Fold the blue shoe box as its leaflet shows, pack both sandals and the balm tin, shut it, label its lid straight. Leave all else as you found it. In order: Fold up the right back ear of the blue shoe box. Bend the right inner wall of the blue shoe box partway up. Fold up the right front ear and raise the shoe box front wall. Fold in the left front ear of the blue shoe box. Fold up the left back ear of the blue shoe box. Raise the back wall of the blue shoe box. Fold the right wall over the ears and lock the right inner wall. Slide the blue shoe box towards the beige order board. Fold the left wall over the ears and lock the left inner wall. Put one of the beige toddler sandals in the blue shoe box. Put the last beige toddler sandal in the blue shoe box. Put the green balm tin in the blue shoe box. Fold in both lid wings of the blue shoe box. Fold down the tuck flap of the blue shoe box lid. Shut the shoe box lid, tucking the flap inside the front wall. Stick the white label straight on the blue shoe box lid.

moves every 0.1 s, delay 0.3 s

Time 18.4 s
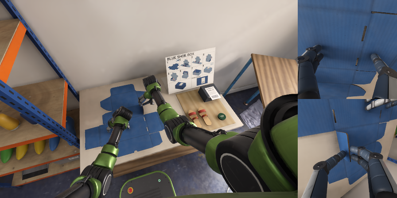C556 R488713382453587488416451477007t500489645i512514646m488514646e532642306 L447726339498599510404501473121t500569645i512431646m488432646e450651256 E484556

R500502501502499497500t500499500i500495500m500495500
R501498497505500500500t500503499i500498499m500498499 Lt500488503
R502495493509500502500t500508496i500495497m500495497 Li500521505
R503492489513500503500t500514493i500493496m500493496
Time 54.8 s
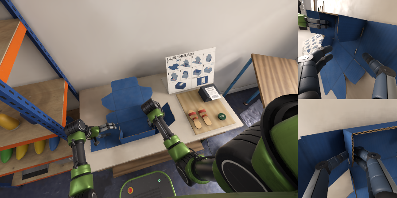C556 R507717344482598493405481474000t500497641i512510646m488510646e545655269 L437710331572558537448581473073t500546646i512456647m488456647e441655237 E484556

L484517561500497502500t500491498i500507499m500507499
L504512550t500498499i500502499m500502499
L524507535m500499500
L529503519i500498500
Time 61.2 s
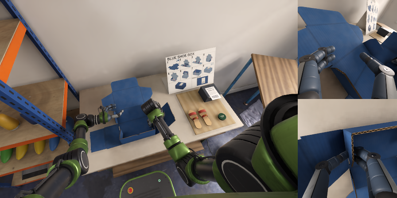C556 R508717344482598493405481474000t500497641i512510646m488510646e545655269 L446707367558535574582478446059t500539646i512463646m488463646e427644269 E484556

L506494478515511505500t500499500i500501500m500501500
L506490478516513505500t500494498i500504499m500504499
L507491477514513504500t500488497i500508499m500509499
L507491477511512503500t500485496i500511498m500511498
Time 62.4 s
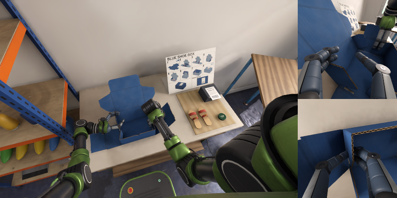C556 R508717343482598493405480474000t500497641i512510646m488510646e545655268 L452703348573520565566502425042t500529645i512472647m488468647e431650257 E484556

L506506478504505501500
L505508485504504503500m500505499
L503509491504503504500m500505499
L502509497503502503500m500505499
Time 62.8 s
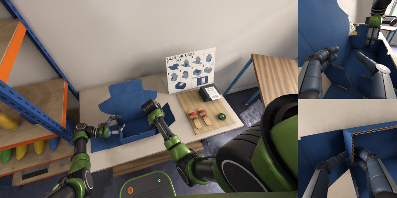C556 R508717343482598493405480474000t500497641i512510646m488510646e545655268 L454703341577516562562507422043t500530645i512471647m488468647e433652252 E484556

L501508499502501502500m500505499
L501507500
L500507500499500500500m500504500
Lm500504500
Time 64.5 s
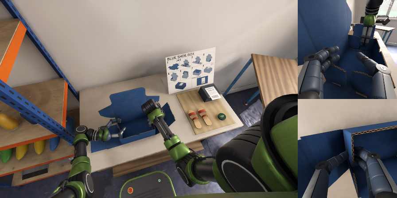C556 R508717344482598493405480474000t500497641i512510646m488510646e545655269 L456704336579516560560506420041t500530645i512471647m488474646e434653249 E484556

L501509499506502504500m500497500
L501509500506502504500
R501510497 L501509500504501503500
Lm500499500
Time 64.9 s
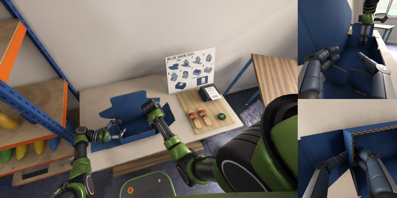C556 R508717344482598493405480474000t500497641i512510646m488510646e545655269 L456705335579516560559509420041t500530645i512471647m488473647e435653248 E484556

Lt500499500m500500499
Lm500501499
hold
Lm500502500
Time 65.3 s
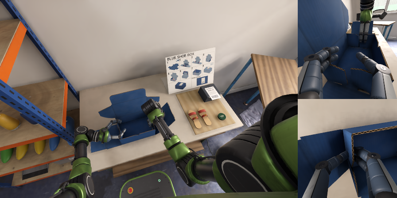C556 R507717344481598493405480474000t500497641i512510646m488510646e544655269 L456705335579517559557517419043t500530645i512471647m488470647e435653248 E484556

R501509497t500513494i500484494m500485494 Lt500501500m500503500
R500506497t500504498i500494498m500494498 L500508500
R500503498500500500500t500499500i500501500m500501500
R499501499t500498500i500502500m500502500 Lm500503500
R499496499t500497500i500503500m500503500 Lm500503500
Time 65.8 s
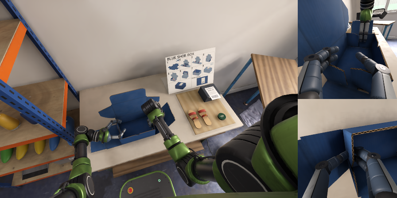C556 R507717344481598493405480474000t500497641i512510646m488510646e544655270 L456705335579518559556516419042t500529645i512471647m488469646e435653248 E484556

R500475501t500496500i500503500m500503500 Lm500503500
R502454503t500483502i500512500m500511500
R507439507502500501500t500474503i500519500m500519500
R515436511504499503500t500472503i500523500m500522500
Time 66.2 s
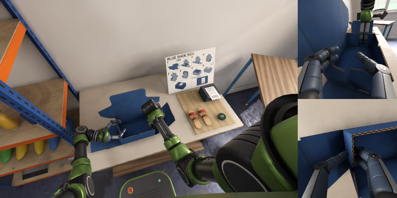C556 R507717343481598493405480474001t500494641i512513646m488513646e545655268 L456705335579518559556516419042t500530645i512471647m488470646e435653247 E484556

R529443517507497506500t500481502 L501508499
R542452523510496510500t500490501m500509500
R552469530511495515500
R557485536509495521500t500498500 L502508498
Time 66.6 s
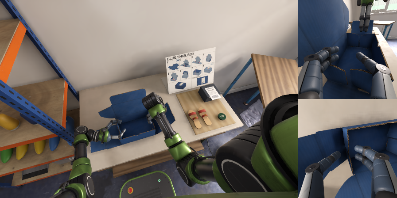C556 R508702345481598495406480474034t500475644i512526647m488526646e545655269 L456705335579518559556516419042t500530645i512471647m488471646e435653248 E484556

R559505540506494526500
R557520541502493530500
R551533536498493532500
R544539528496492533500
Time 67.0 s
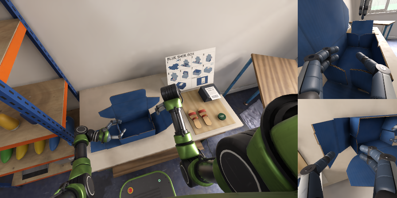C556 R522687353468595504410471467060t500461645i512538646m488538646e548656267 L456705335579518559556516419042t500530645i512471647m488471646e435653248 E484556

R531543518494493530500 Lt500501500
R517544509494494525500
R496545501496496516500
R479542494498498509500 L500508499503499499500t500502500
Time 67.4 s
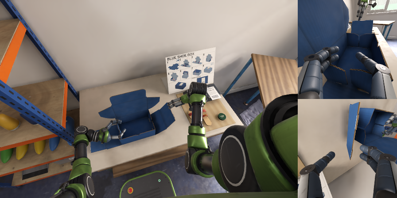C556 R541695367433574498433438460061t500460645i512539646m488538646e553654277 L456705334579518558556516419041t500530645i512471647m488471646e435653247 E484556

R470530491499499504500
R469513489 L500508498
R468492486
R463477482 Lm500501501
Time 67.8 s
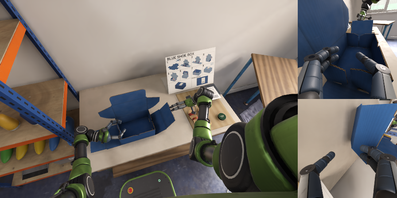C556 R542709369417555490452421461061t500460645i512539646m488538646e557652285 L456705334579518558556516419042t500530645i512471647m488471646e434653247 E484556

R458471478
R453473476
R450480474 Lm500502500
R449488474500500501500m500501500
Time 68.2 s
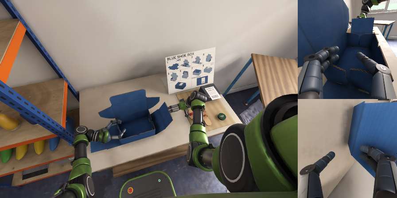C556 R532710365417554489453421461061t500460645i512539646m488538646e554654280 L456705334579518559556516419042t500531645i512471647m488471647e435653247 E484556

R448497474502500502500 Lt500501500m500502499
R450504476505500501500
R460508481513504492500 Lt500500501
R473509487521509481500
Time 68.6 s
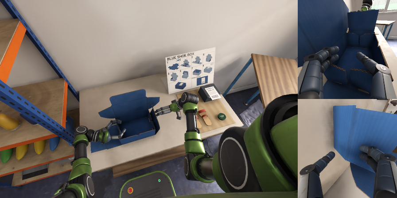C556 R516702356417555489453421461061t500460645i512539646m488538646e551655269 L456705335579518559556516419042t500530645i512471647m488471647e435653247 E484556

R483509491526514474500i500501501
R488509494528517473500 Lt500500499
R490511495526517475500
R492514495522516478500
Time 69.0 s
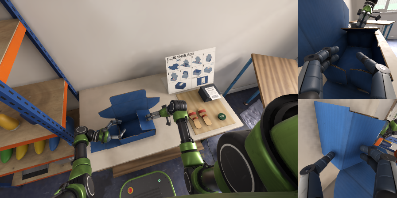C556 R502704350419559496449426455061t500460645i512539646m488539646e551656256 L456705334579518558556516419042t500530646i512471647m488471647e435653247 E484556

R494519496516514481500
R496523497510512485500i500498500 Lt500502500
R497518499505508490500
Ri500498500
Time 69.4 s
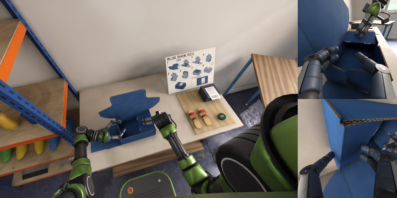C556 R499708348446577534420465451063t500460645i512541647m488539646e558655246 L456705335579518559556516419041t500529645i512471647m488471647e435653248 E484556

Ri500498500 Lm500501499
Rt500501501i500498500
Ri500498500
Lm500501500
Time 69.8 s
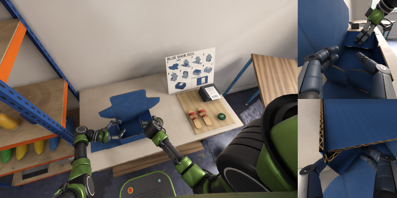C556 R498714347461580546412481457063t500459645i512540647m488539646e559655249 L456705335579518559556516419042t500530645i512471647m488471647e435653247 E484556

Rt500501500i500498500
L502507498502499498500
L502506498501499498500m500501501
hold
R500501500t500501499
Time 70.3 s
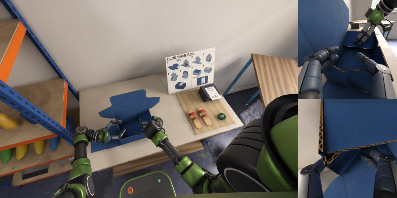C556 R498714347461580546411481458062t500460646i512539647m488539646e559655249 L456705335579518558556516419042t500530645i512471647m488471646e435653247 E484556

Lt500501501m500502500
hold
Ri500498500
L501506498
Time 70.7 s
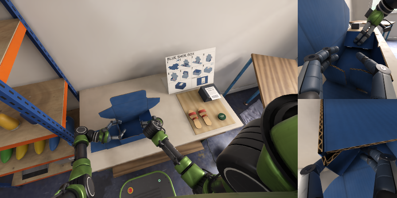C556 R498714347461580546411481458062t500460646i512539647m488539646e559655249 L456705334579518559557515419042t500530645i512471647m488470647e435653247 E484556

L502506496
L503506494
L503506493m500503500
L503505493t500501499
Lm500503499
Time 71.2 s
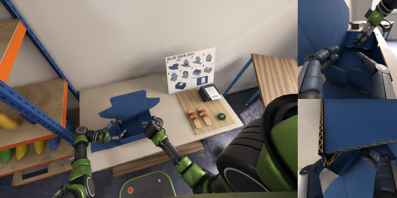C556 R498714347461580546412481457062t500460645i512539647m488539646e559655249 L456705334579518559557515419042t500530646i512471647m488470647e435653246 E484556

Ri500499499
Rt500501500 L501506499
Rt500501501 L500506501
Ri500499500 L500506502
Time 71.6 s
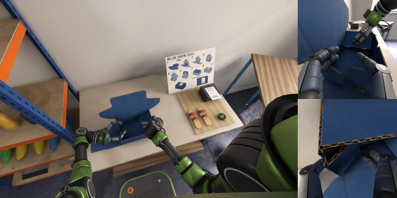C556 R498714347461580546412481457062t500460645i512539647m488539646e559655248 L457705332579518558557514419042t500530645i512471647m488471647e436654244 E484556

L500506502
hold
Lt500499500
Ri500499501 Lm500500501
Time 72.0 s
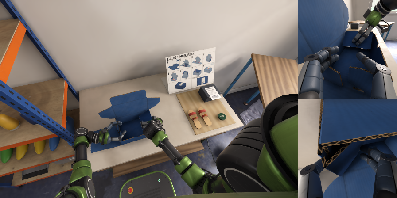C556 R498714347461580546411481458062t500460646i512539646m488539646e559655249 L457705332579518559557513419042t500531645i512471647m488472646e436654245 E484556

L501506500
Lm500499501
R500501500501500499500m500496500
R499503499502502498500t500500499i500500499m500495500
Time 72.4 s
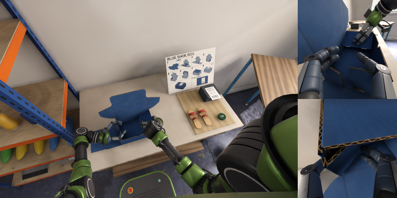C556 R498714347461580546411481458062t500460646i512539646m488539646e559655249 L456705333579518559557514419041t500530645i512471647m488472647e436654245 E484556

R499505498503503496500m500495500 L501506500
R499506499503504495500m500495500 L501506501
R501506500503504495500m500495500 Lt500501501
R501505501502504495500i500500501m500495500 Lm500500499
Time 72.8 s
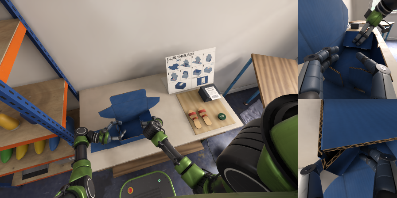C556 R498715347462580547411483458060t500460646i512539646m488536646e559655249 L456705333579518559557514419041t500530645i512471647m488471647e436654245 E484556

R502504502502503495500m500495500
R502504502501503495500m500495500 Lm500499499
R502504502501503496500m500495500
R503505502501504496500m500495500 Lm500499500
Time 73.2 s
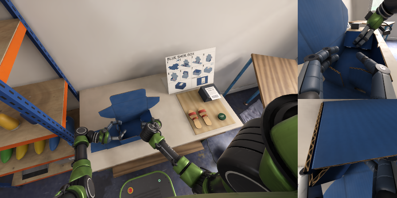C556 R498716347469580552408489462058t500460645i512540646m488530647e559655250 L456705333579518559557514419042t500530646i512471647m488472647e436654246 E484556

R502505502502504495500t500505500i500496500m500497499 Lt500500499
R502504502502504495500t500506500i500496500m500496499
R503503502502503495500t500506500i500495500m500496499 Lm500499501
R503502502501503496500t500505499i500495499m500495499
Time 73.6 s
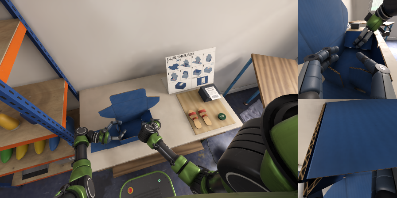C556 R499718348475581554406495465056t500460645i512540647m488527647e557656252 L457705333579518559557514419042t500530646i512471647m488471646e436654246 E484556

R503502501501503496500t500505499i500495499m500494499
R503501501501503497500i500496499m500494499
R503501501t500503500i500496500m500494499
R504500501500501499500t500503500m500494499
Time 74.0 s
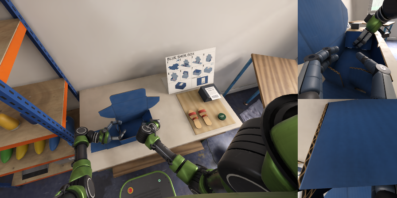C556 R500719348482581556405501469046t500467645i512535646m488525646e556656254 L457705333579518559557515419042t500530645i512471647m488470647e436654246 E484556

R504501501i500497500m500494499
R505500501t500503500i500497500m500493499 Lm500501500
hold
R505500501i500497500
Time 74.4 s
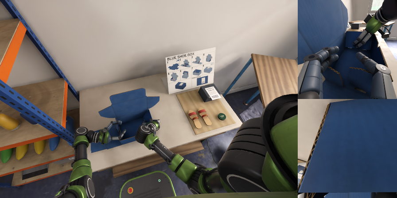C556 R501719349485581557404503471039t500471644i512531646m488523646e555656255 L457705333579518559557515419042t500530645i512471647m488470647e436654246 E484556

R505500501
R505500501500501499500t500501500i500496499m500491498
Rt500502500i500495499m500490498 Lt500501501
Rt500503499i500494499m500489497
